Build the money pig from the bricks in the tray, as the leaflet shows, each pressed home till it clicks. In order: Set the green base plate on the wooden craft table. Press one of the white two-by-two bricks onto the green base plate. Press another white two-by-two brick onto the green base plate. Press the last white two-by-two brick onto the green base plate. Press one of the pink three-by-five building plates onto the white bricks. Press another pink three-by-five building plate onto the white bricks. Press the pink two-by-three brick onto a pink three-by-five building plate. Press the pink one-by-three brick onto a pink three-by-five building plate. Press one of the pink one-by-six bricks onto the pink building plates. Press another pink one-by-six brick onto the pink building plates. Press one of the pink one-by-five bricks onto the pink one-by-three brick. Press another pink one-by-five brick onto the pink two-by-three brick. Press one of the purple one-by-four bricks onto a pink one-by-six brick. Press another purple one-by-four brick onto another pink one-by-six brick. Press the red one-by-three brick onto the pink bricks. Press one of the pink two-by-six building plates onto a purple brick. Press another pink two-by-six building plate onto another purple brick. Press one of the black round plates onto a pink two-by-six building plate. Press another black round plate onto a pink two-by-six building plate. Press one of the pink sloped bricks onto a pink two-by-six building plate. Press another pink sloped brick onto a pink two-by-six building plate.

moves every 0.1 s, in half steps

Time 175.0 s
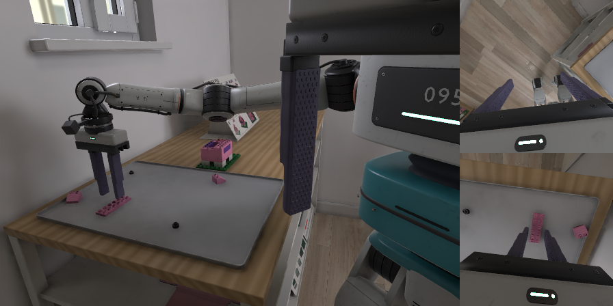C520 R421592418500600500408500539042e492537438 L524538292500600500451500587128e581496249

hold
R500514500
R500528500
R500532500
R500530500
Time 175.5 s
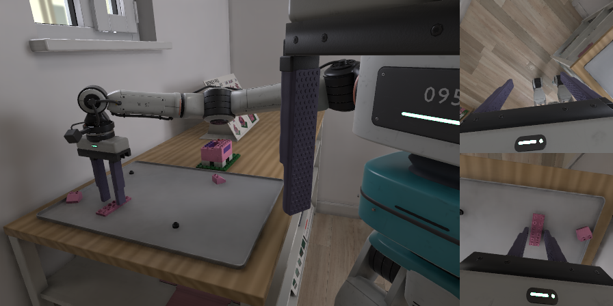C520 R421596418500600500408500539042e493539439 L524538292500600500451500587128e581496249

R500522500
R500512500
R500506500
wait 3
R500498500500500500460
R500500500500500500460
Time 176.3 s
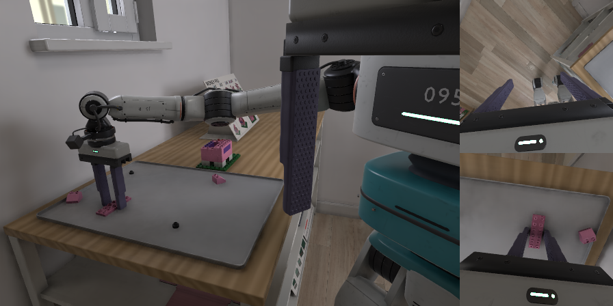C520 R421600418500600500408500539042e493540439 L524538292500600500451500587128e581496249

R500500500500500500460
hold
R500500500500500500490
R500500500500500500490
R500500500500500500490
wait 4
R511492513
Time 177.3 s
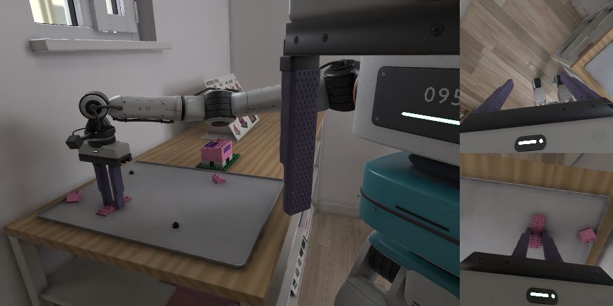C520 R421600418500600500408500539031e493540439 L524538292500600500451500587128e581496249

R524484530
R536480549500500500500
R546478561
R552474570
R558472575499498497500
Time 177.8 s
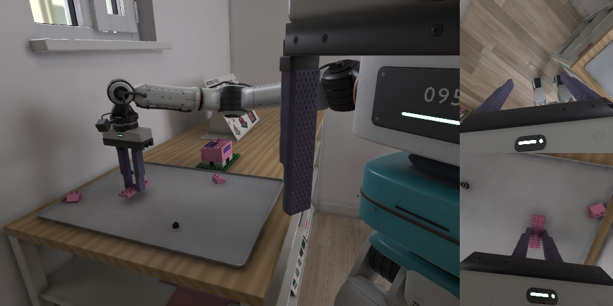C520 R433593434499600500408499538031e502539457 L524538292500600500451500587128e581496249

R561472579
R562474580
R561472579
R561472579
R561472579500498500500
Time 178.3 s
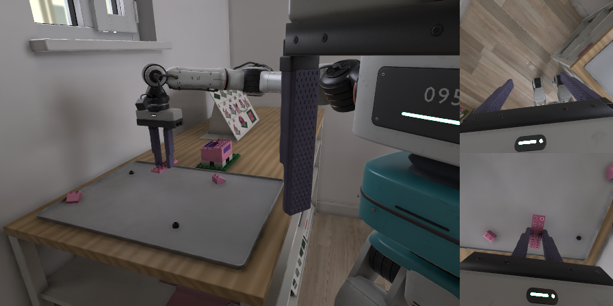C520 R450586456499600500407499537031e520527476 L524538292500600500451500587128e581496249

R561474579
R561474579
R561474579499500497500
R561478582499498497500e568454519
R560486581
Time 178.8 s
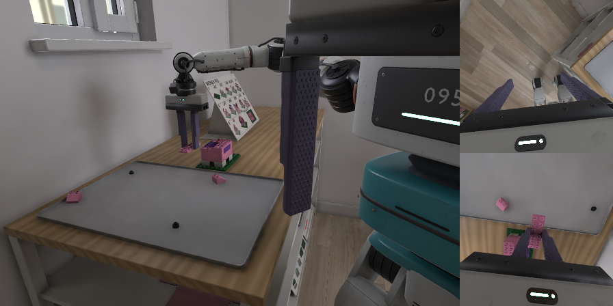C520 R468579478500600500407500536031e541510485 L524538292500600500451500587128e581496249

R556494574
R551500567
R542502555500498500500
R532502544
R523504532
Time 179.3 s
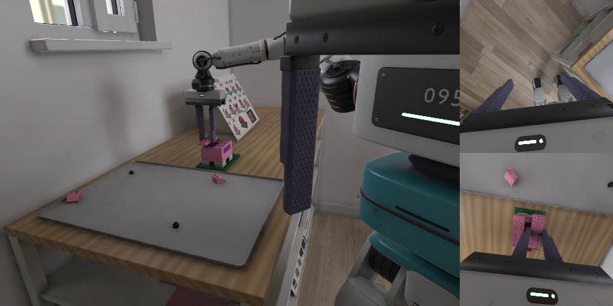C520 R480579493500600500406500535031e554503487 L524538292500600500452500587128e581496249

R516504521
R508502509
hold
hold
hold
R497500501
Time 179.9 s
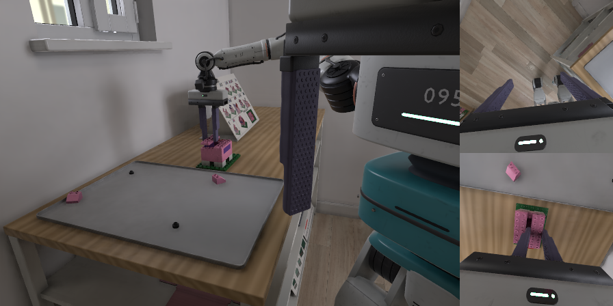C520 R481580495500600500406500535031e556503487 L524538292500600500451500587128e581496249

R497502501
R498506499
R500510500
R500510500
R500510500
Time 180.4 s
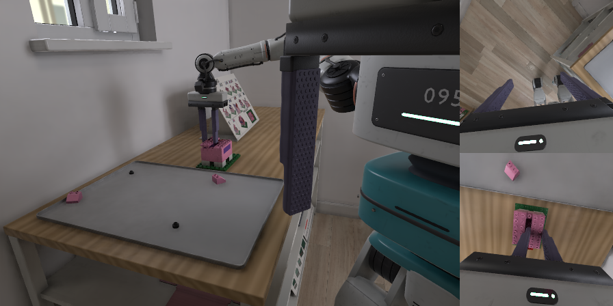C520 R481581495500600500406500535031e555503487 L524538292500600500451500587128e581496249

R500520500
R500528500
R500528500
hold
R500514500
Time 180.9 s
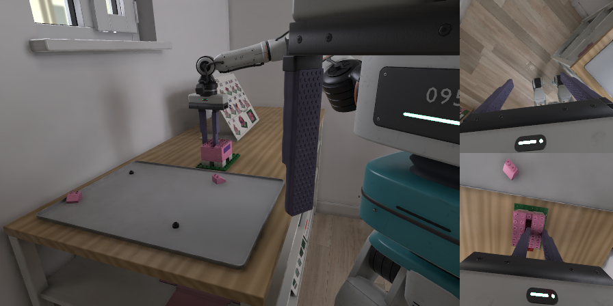C520 R481583495499600500406499535031e555504487 L524538291500600500452500587128e581496249

R500506500
R500504500
hold
hold
R500500500500500500500
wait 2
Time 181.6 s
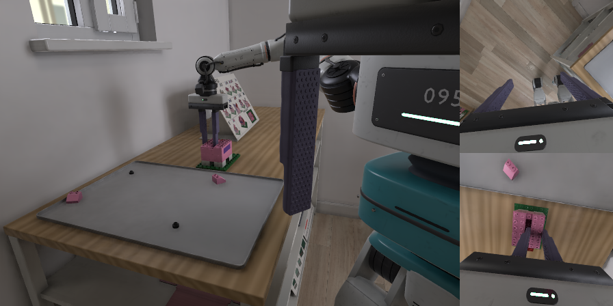C520 R481583495499600500406499535031e555503487 L524538292500600500451500587128e581496249

hold
R500500500500500500514
R500500500500500500504
hold
R500488500
R499474497
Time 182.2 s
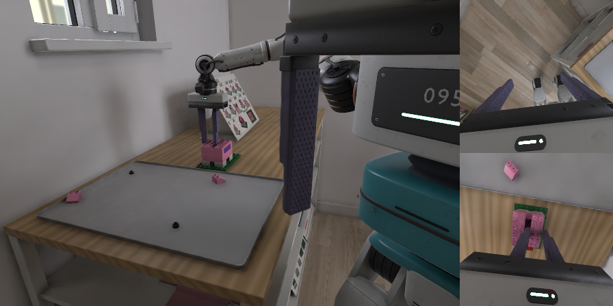C520 R481581495499600500406499535035e555503487 L524538292500600500451500587128e581496249

R497472485
R497480466
R494488443
R490492425501498498500
R489498408
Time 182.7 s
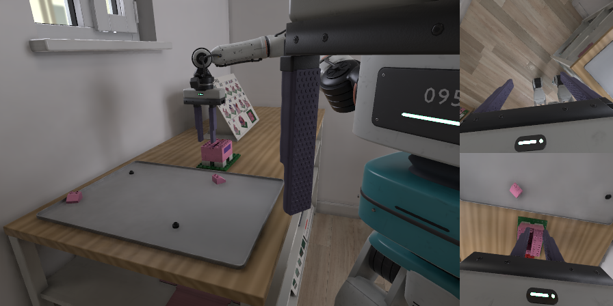C520 R479577483500600501406499535035e554501486 L524538292500600500451500587128e581496249

R486504397498498499500
R487510395e466518499
R487516395e460524498
R486516392499498502500e450530494
R486512392
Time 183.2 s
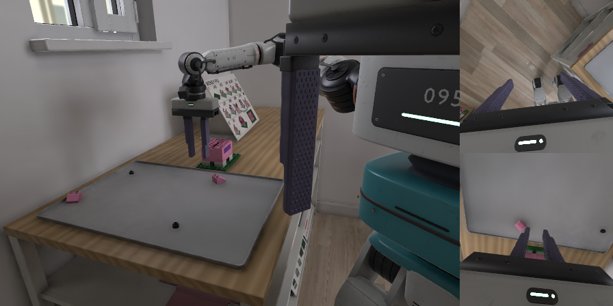C520 R475580454500600501406500533035e543506485 L524538292500600500451500587128e581496249

R486510392498498499500
R487512395498498499500
R485514394
R486514392500498500500
R488516393
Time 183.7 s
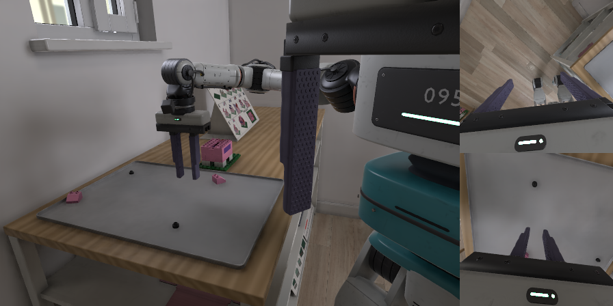C520 R471583424500600500405500532035e522525478 L524538292500600500451500587128e581496249

R487516395499498502500
R487520402
R488522412500498500500e446542434
R491522428500498500500e460520449
R494518443e471514458
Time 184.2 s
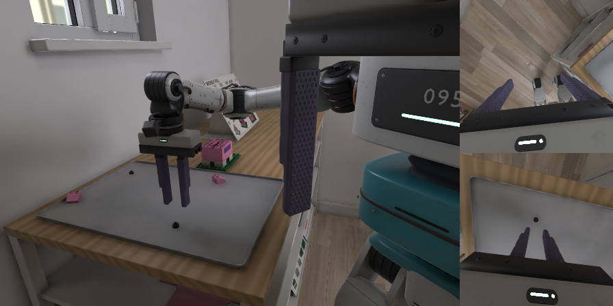C520 R467589398500600501405500530035e506541460 L524538292500600500451500587128e581496249

R495518460499498502500
R496516475
R498510487
hold
hold
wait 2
